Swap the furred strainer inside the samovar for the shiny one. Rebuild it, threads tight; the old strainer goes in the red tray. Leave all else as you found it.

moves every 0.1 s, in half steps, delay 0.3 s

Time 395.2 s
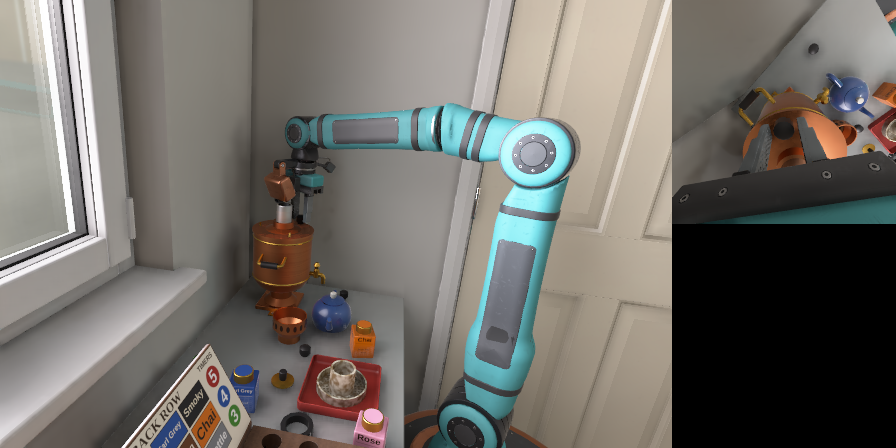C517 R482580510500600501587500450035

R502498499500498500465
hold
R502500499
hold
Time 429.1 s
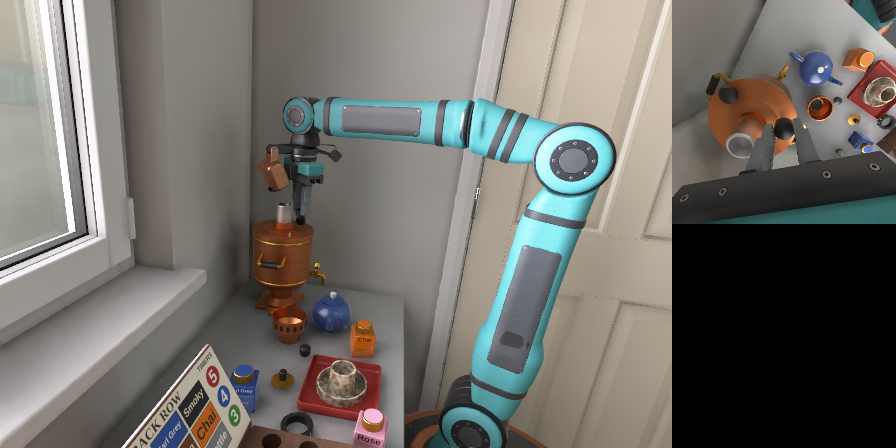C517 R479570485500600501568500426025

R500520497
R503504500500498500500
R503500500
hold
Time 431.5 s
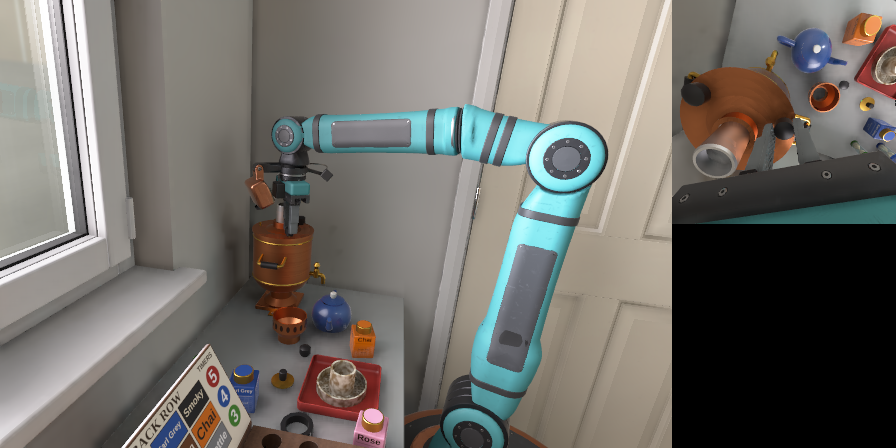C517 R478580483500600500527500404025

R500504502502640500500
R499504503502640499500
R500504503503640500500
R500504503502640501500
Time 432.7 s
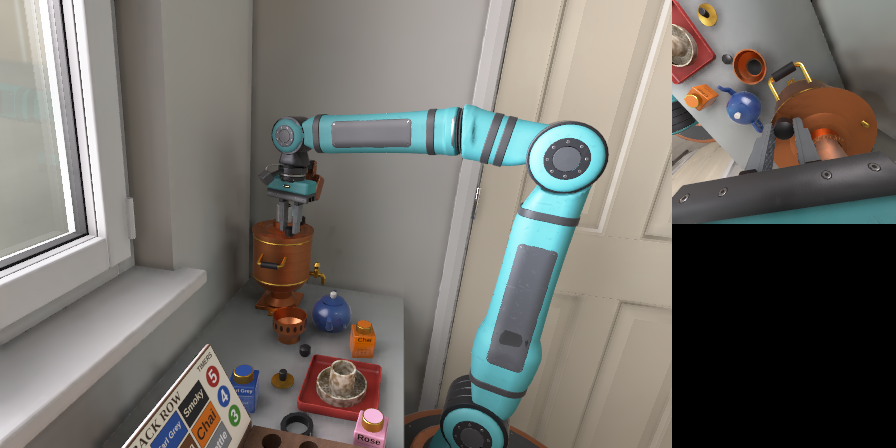C517 R477580483500600500421500562025

R502504501500632500500
R502504502500592500500
R502504502500548500510
R502504502500516500509
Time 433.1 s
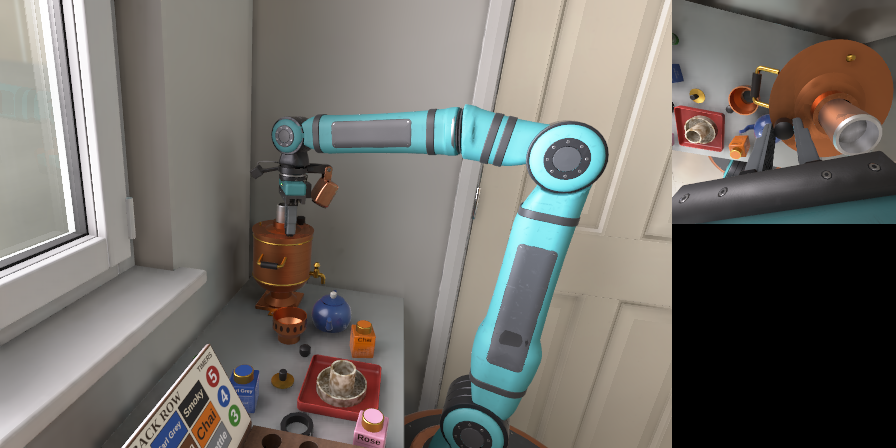C517 R477580483500600500493500600025

hold
hold
R503496497500492500500
R501498498500454500500
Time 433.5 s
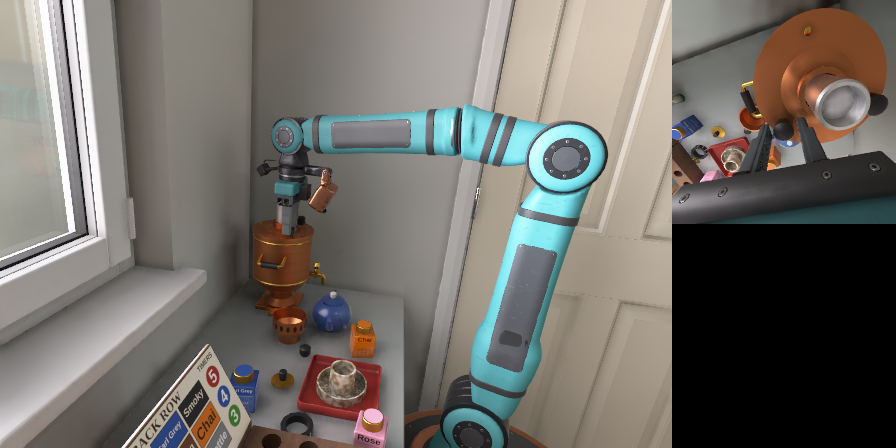C517 R477581484500600500524500597034

R502498500500410500500
R502498500500378500500
R502496500500366500500
R502496498500362500500
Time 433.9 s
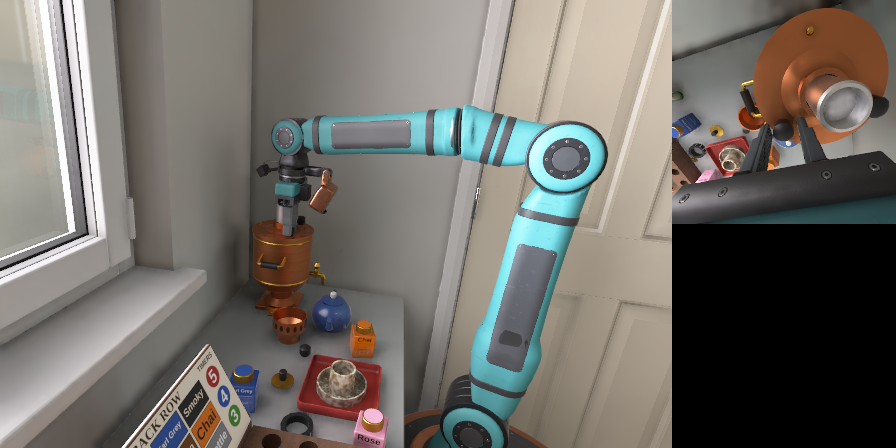C517 R477581483500600500500500600034

R503496499500362500500
R501496498500362500500
R501496499501362501500
R502498499501362502500
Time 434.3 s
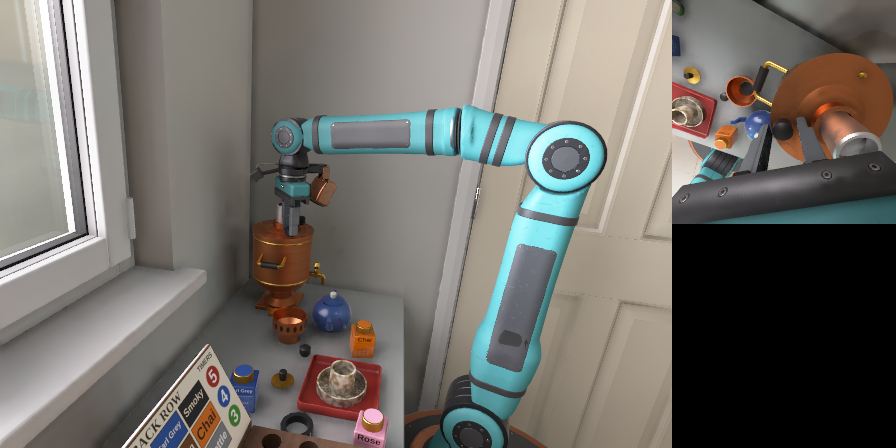C517 R477581483500600500435500576034

R502498499501362502500
R502498500500362500500
R502496500500362500500
R502496499500362500500
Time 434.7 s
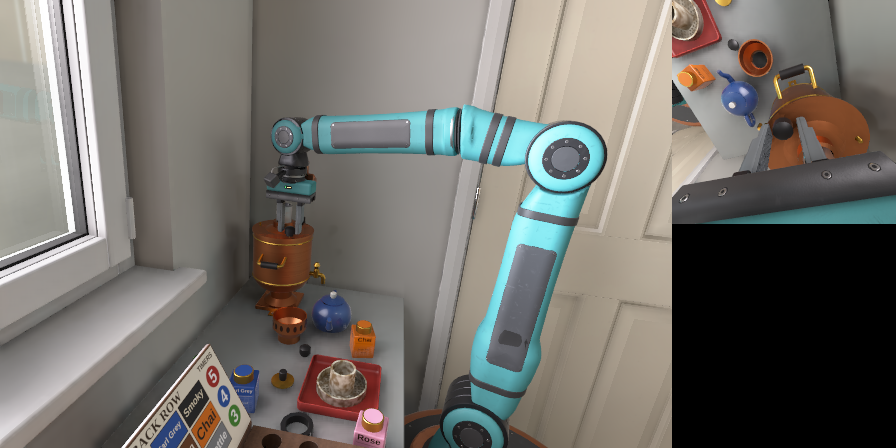C517 R477580483500600500400500492034

R503496499500362500500
R503498500500362500500
R502498499500362500500
R502498499500362500500
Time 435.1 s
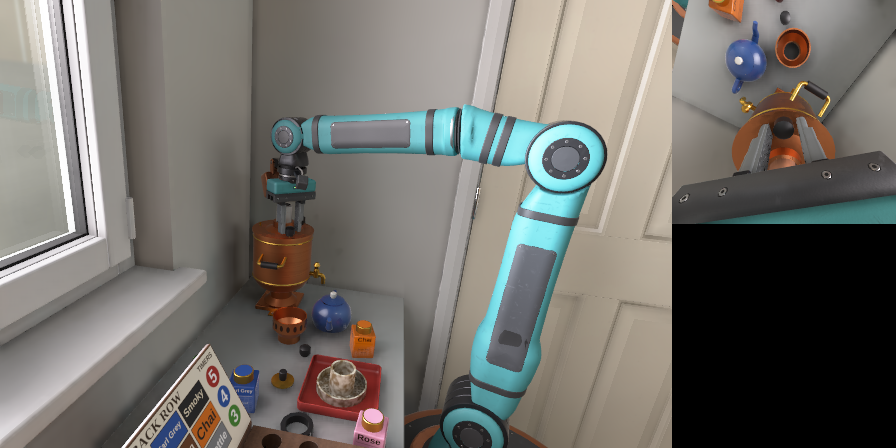C517 R477580483500600500439500421034

R502496500498362500500
R502496500498362500500
R502496500500370500500
R503498499500408500500
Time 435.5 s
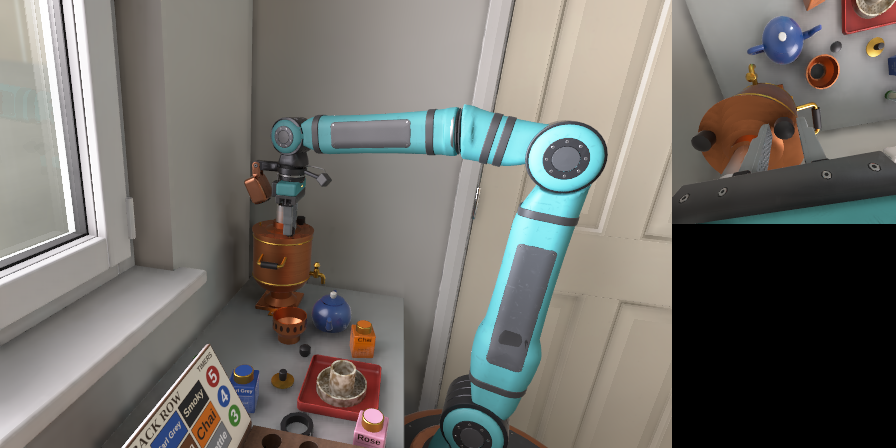C517 R477580483500600500508500400034

hold
R501498499
R500498500500498500466
hold
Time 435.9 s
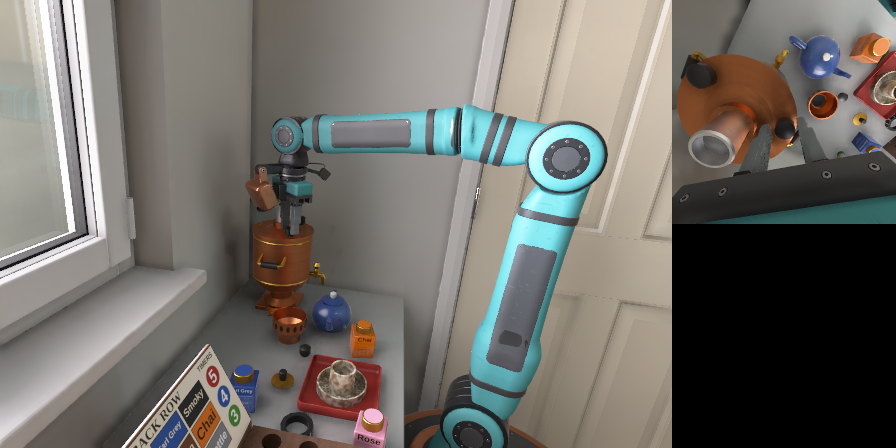C517 R478580483500600500569500428034

hold
hold
hold
hold
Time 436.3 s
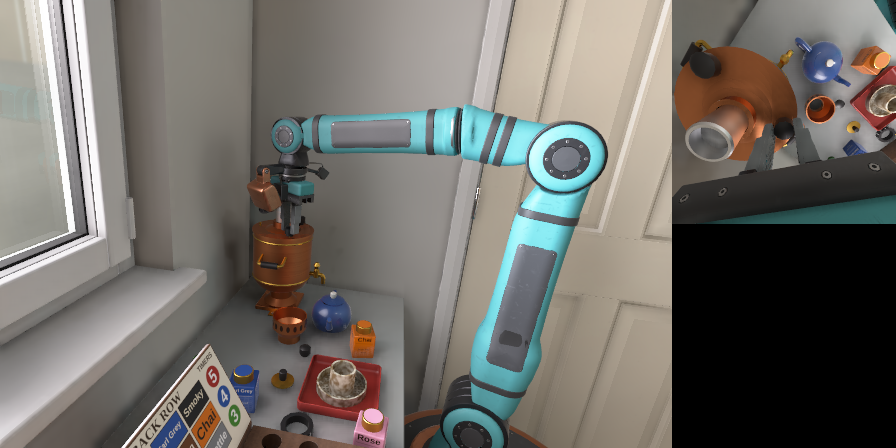C517 R478580483501600500572500430025

R501500501501546501500
R501500501501592501500
R501500501501628501500
R502500501500638500500
R500500500502640501500
R500500500502640500500
